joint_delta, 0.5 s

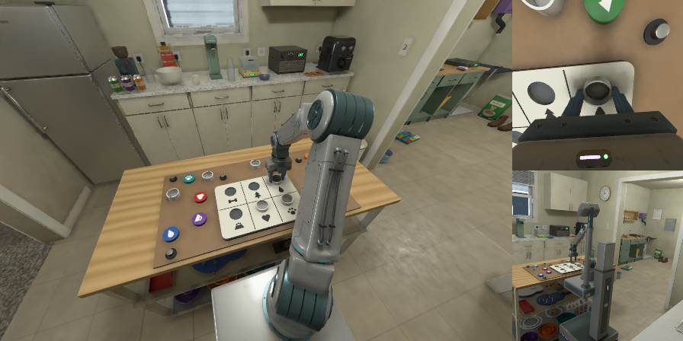R joints 36 31 24 108 -17 45 -2, 521 -147 49, -1 1 -100, -2 -100 -1, 52. Torso joints 415. Base. Camera 2 125 651, 69 -22 -69, -30 -95 0

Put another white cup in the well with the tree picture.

R498504498501498495501516 B500500500
